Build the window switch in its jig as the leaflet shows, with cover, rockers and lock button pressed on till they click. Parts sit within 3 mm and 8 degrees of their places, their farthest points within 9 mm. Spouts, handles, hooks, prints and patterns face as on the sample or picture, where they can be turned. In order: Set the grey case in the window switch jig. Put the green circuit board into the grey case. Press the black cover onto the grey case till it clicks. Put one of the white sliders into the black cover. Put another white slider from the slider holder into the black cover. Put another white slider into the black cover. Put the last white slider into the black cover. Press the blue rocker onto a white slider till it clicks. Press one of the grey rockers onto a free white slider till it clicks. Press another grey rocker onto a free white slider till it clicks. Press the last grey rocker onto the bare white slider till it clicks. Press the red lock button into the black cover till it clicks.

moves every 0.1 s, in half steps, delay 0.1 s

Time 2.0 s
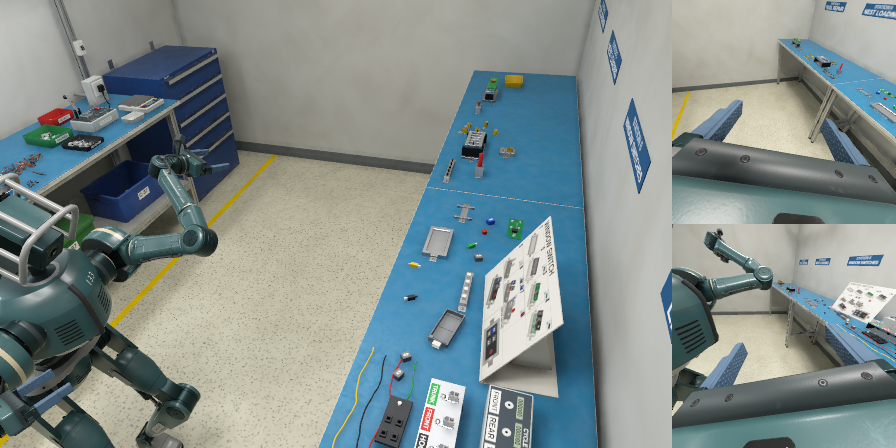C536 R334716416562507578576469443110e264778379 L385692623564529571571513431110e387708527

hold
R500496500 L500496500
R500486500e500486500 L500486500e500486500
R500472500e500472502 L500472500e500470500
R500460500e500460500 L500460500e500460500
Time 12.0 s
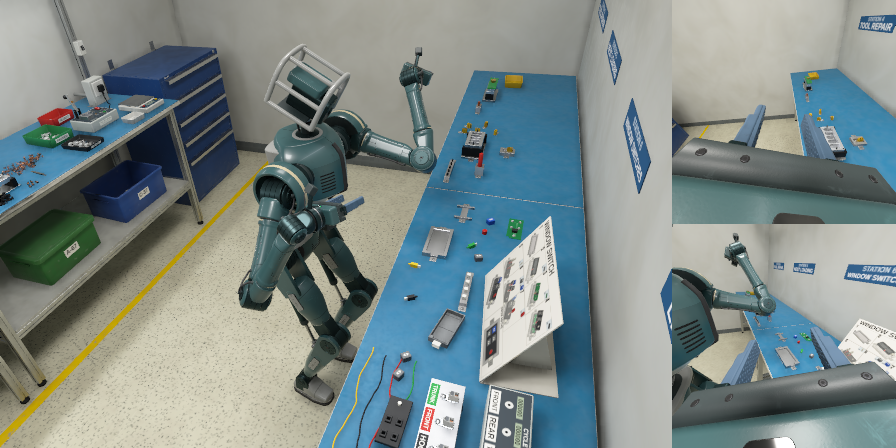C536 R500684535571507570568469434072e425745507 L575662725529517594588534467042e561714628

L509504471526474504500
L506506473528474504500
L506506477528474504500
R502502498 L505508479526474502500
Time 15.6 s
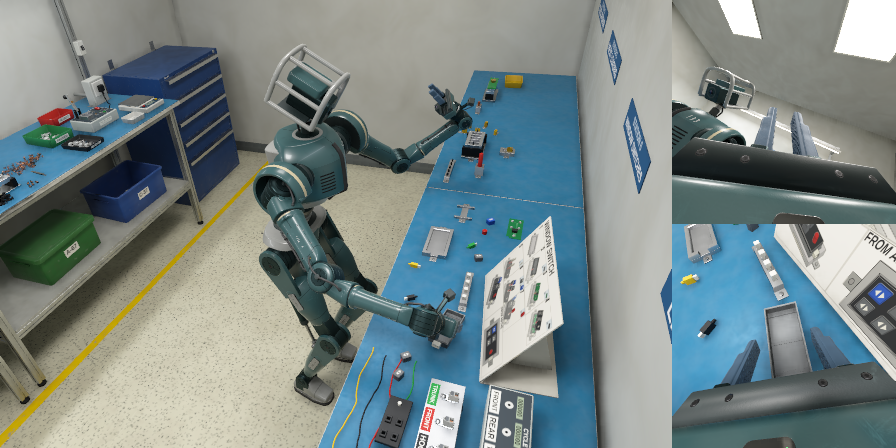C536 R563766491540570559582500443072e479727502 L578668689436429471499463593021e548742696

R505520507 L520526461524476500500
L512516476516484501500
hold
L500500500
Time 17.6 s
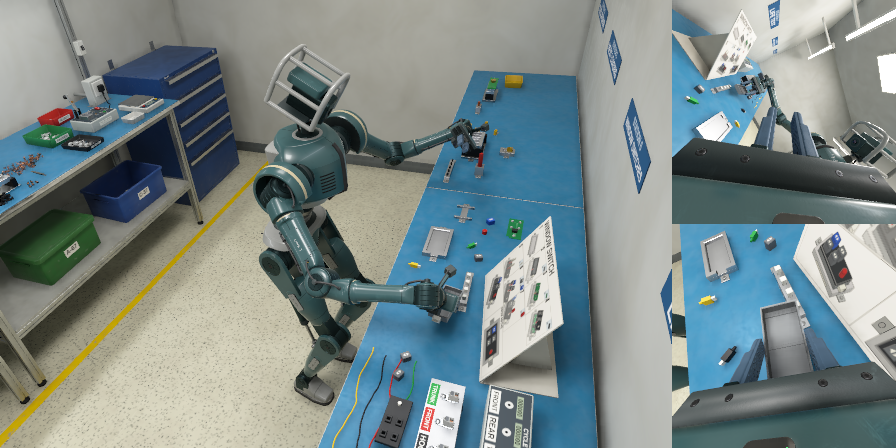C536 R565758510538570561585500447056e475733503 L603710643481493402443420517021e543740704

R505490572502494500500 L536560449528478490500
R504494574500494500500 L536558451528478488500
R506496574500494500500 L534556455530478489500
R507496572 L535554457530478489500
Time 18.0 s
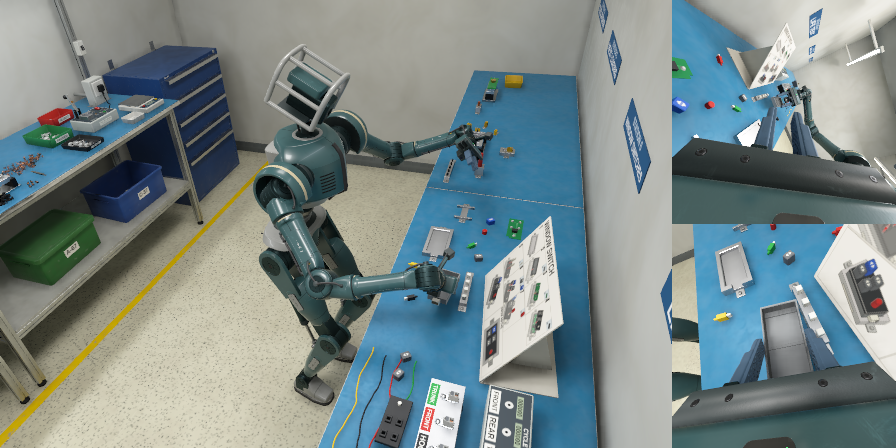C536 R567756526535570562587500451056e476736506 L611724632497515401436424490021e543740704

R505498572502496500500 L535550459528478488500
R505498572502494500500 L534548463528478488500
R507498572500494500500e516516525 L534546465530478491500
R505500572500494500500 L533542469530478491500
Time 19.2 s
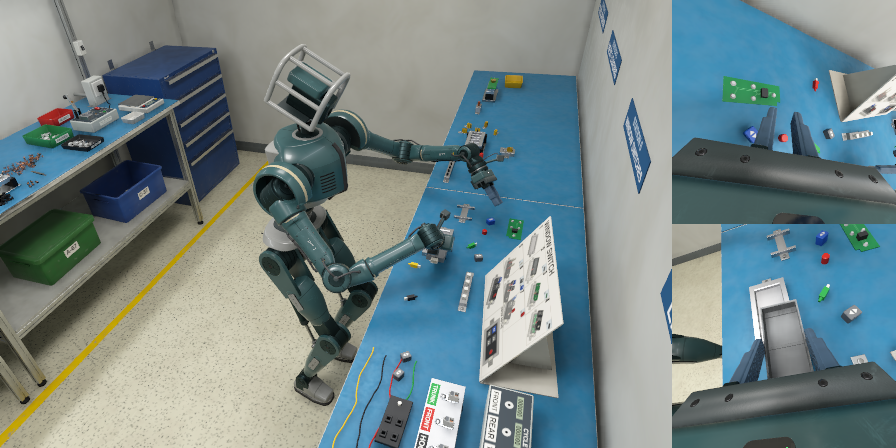C536 R571758574528570566592500462056e486743521 L632751612545569443447468421021e555735693

R506516564e518512537 L530536474530478491500
R505516558500496500500 L528538474528478488500
R503514547 L527538472529480486500
R502512537500498500500 L524536474527484486500
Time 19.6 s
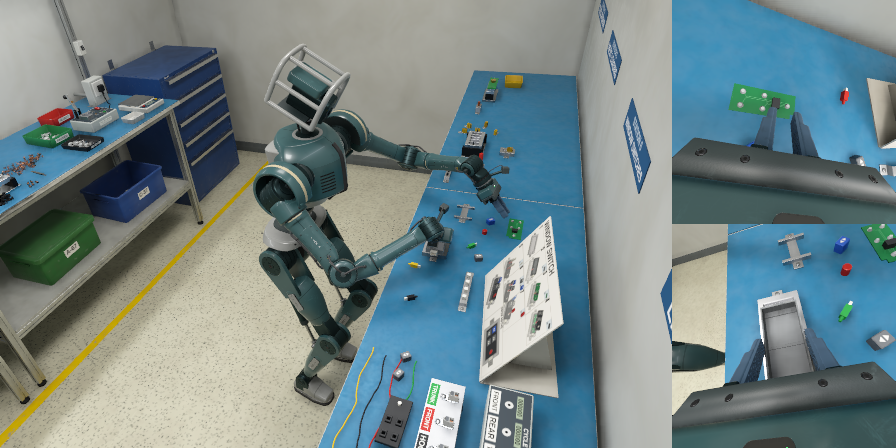C536 R573762587525570567593500464056e490745528 L638759606558574467459491409021e559735680

R501506520500498500500 L515522484518490491500
hold
L500500502500500498500
R500500500 L500500500
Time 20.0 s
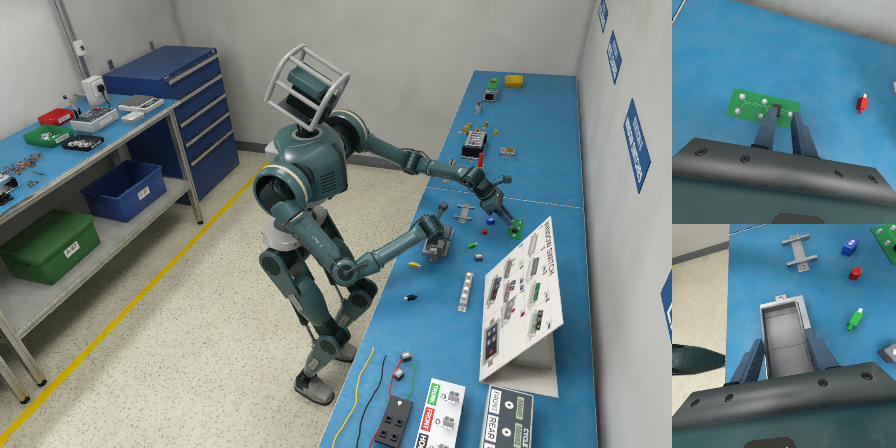C536 R573763590525570567594500465056e491745529 L640762604563574475463500407021e560736676

hold
R502502502 L502500500
R506506511 L508504503
R509512518500502500500 L515512504
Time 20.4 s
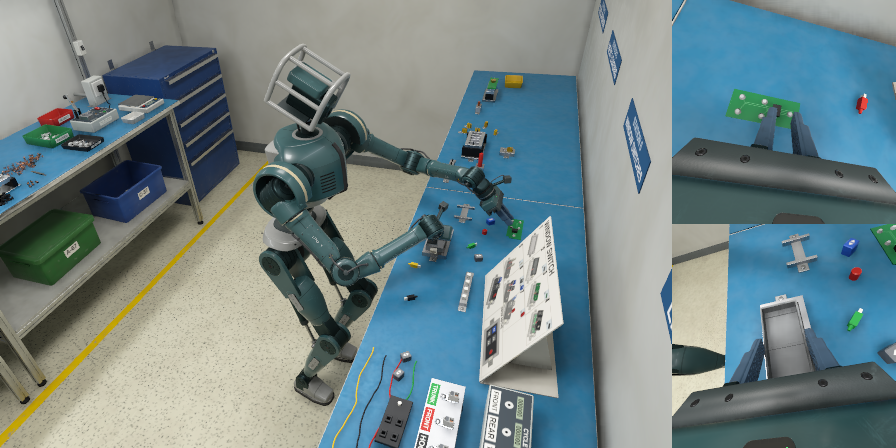C536 R573763591525569568594500465056e491745530 L641762604563574475463500407021e560736676

R510514514 L522520503
R505514509 L522524501
R501514504 L518526499
R500514502 L514528498
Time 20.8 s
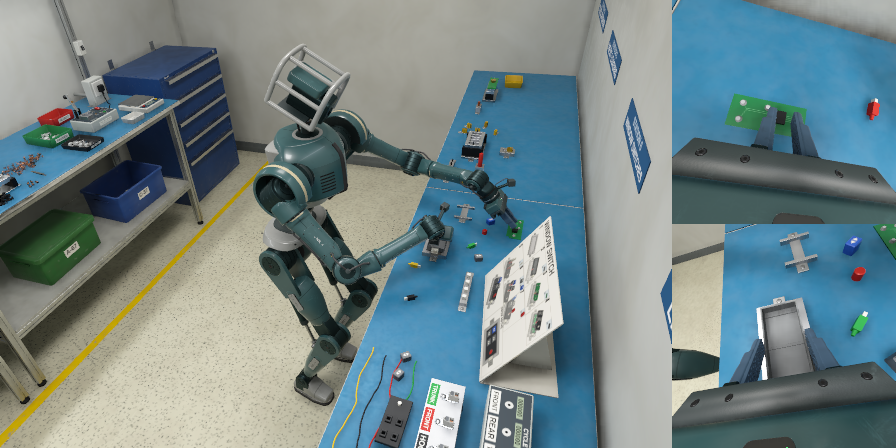C536 R575766593525570567594500465056e492746532 L645767604563574475463500407021e560736673

R500514502 L511524498
R502512502 L504518499
R502508500 L500510498
hold
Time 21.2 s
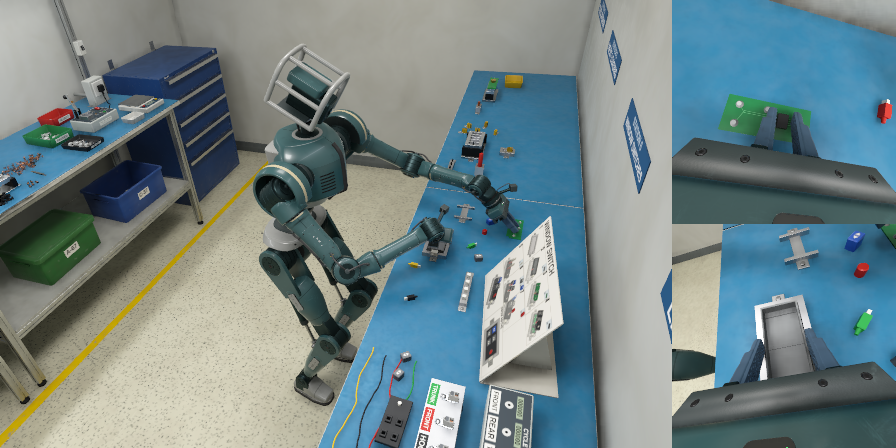C536 R575768593526569567594500465056e491747532 L647771604563574475463500407021e560737672

L502502500
hold
hold
hold
L502500500
hold
L502500500
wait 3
R500506500500500500510 L502502500500500502479
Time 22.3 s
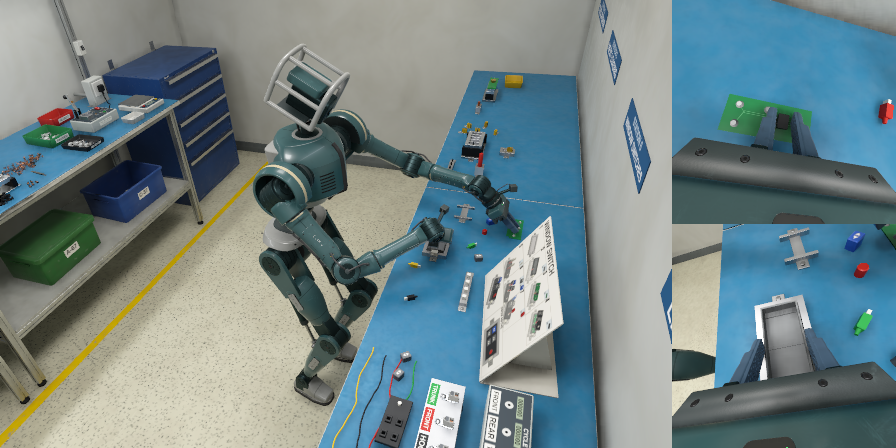C536 R575768593526569567594500465056e491747532 L647771604563574475463500407021e560737671

hold
R502502500 L500500500
R502492500
R500476500
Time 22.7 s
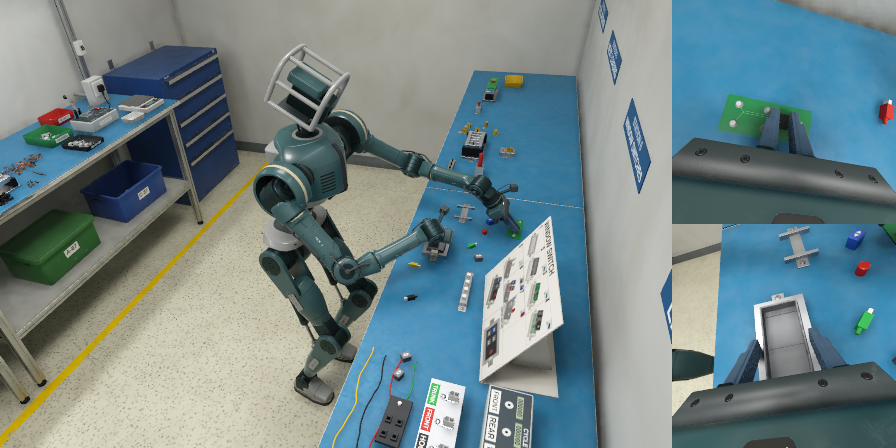C536 R575768593526569567594500465066e491747532 L647771604562574475463499407014e560737671

R499462496500504500500 L500496500
R495468471498516502500 L500474500
R488480446498530502500e465512468 L494452499
R484486433498536502500e453518464 L457448491
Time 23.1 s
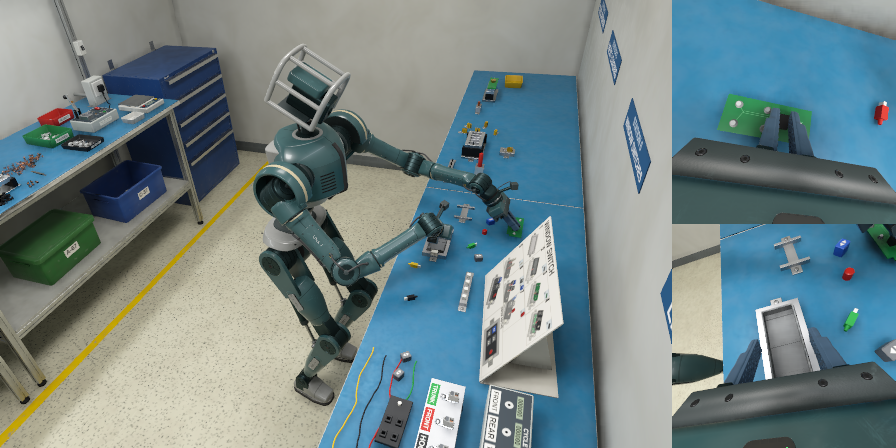C536 R574762587533570563589500453066e488747528 L647766604562574475463500407014e561735672

R485488431500536502500e453514464 L418454481
R485488431500536502500e455508466 L400468480
R484488433498536502500e456506471 L396480477500498500500e477526515
R484490433498536500500 L392490477
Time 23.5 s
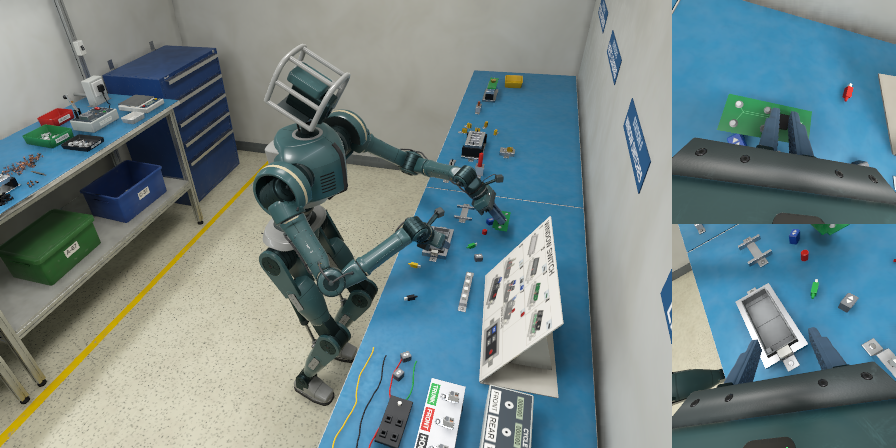C536 R570759572549571551572500431066e478749520 L627758600563574475463500407014e557739678

R485492431498536502500 L392494477e486514510
R485494429498536502500 L392498477e494504509
R485494429500536502500 L390502476e499500504
R483496430500536502500 L391506474e508490499
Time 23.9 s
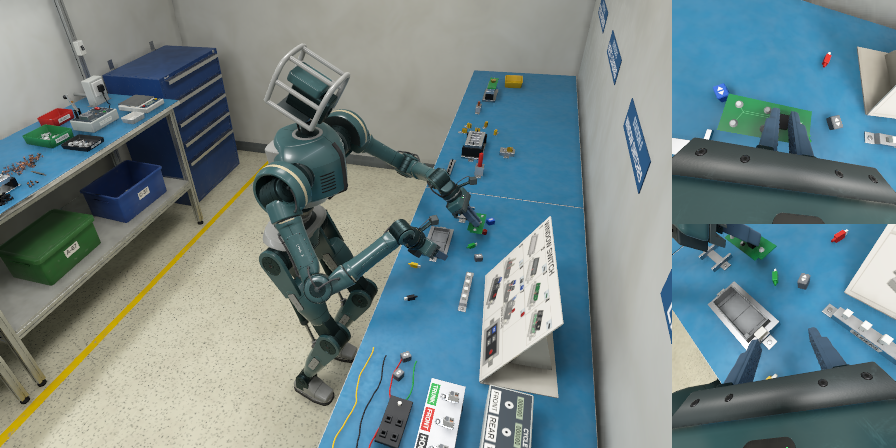C536 R566757556560572535550500413066e469750515 L603757595563573475464500407014e555741679

R483496428498536502500 L393508475500498502500e517480493
R483498428498536502500 L392514477e521478483
R483500428500536502500 L396520477e521480473
R481502428500536502500 L414522480e519480469
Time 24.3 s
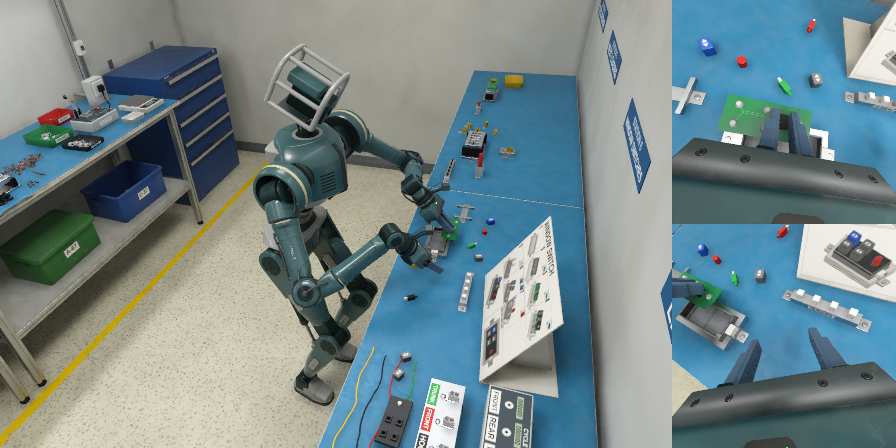C536 R562756541566573516524499403066e461750512 L580760591563573476465499406014e559737676

R482500432500534502500 L435518486e517482472
R490500460500522502500 L467512493e509488483
L490504498
hold
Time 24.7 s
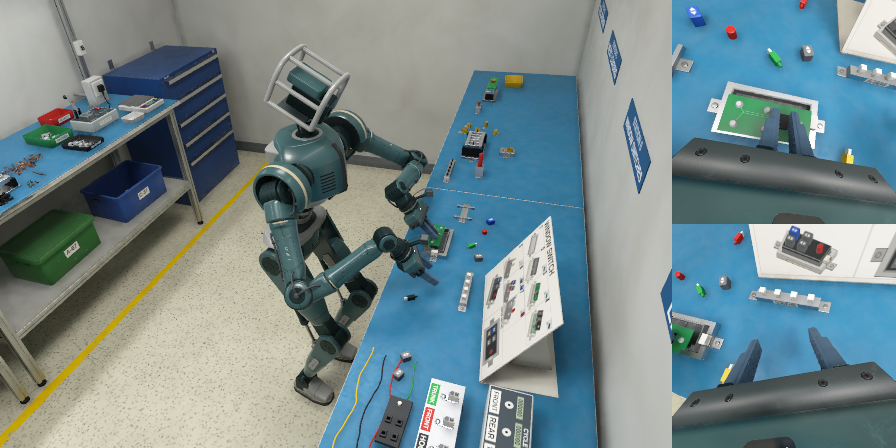C536 R560756531568574505508500400066e458750511 L571762589563574476465499406014e561734672

L500500500
R500500500
hold
L498502500
L498502498
L498500498
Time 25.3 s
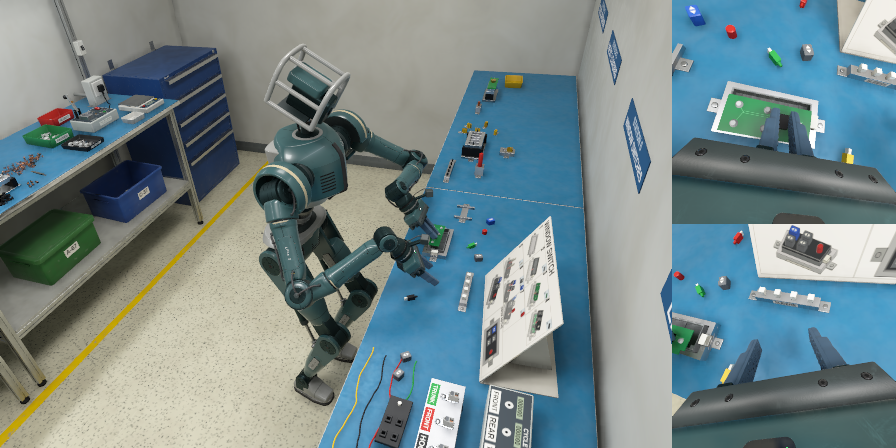C536 R560756531567574505508499400066e458750511 L571762589563574476465499406014e561734672

hold
hold
R491500470500516500500 L511504498
R481500438500532502500 L521508493e508486499
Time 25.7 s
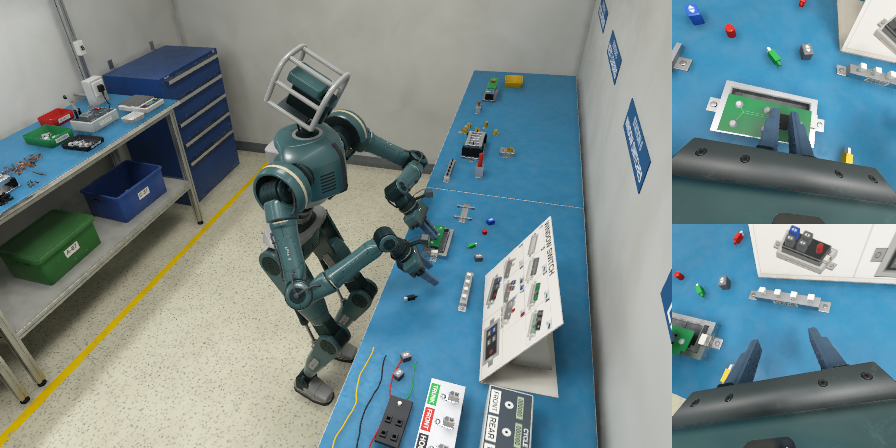C536 R559756531568574504506499400066e457750511 L571762588563574476465499406014e561734672

R479502428500536502500 L517508495e512478498
R479502428500536502500 L509506497500498500500e509484497
R479500428500536502500 L502510498e506490499
R477500427500536502500 L502512498e506492501
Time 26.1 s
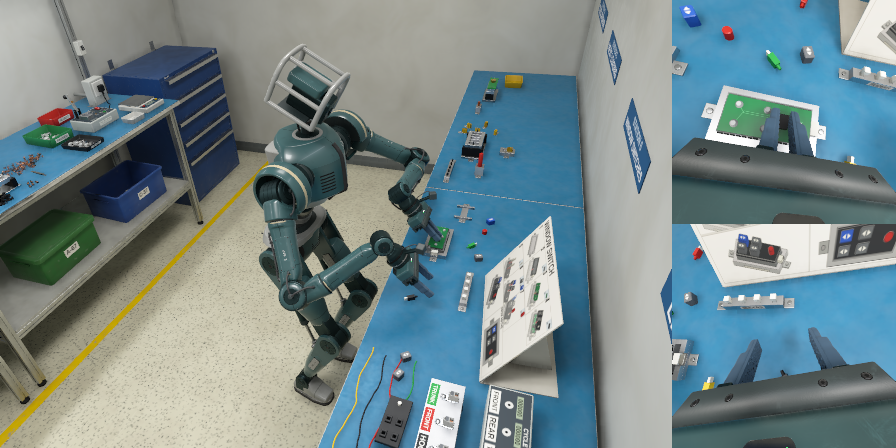C536 R554757515565574485479499402066e452750509 L574764587563574476466499406014e563731672

R477502427500538502500 L500516500e504492501
R477500427500538502500 L500514500e504492501
R477500429500536502500 L500512500e506490501
R478502434502534502500e496490489 L500510500e506490501
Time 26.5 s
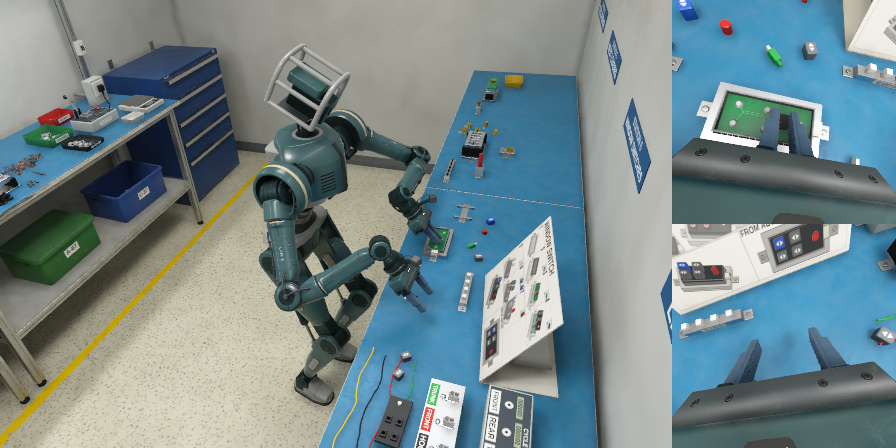C536 R549756499558575468452499412066e451749509 L574767587563574476466499406014e564729672

R488500460500522500500e498488488 Le504494501
R496500487
R500500500
hold
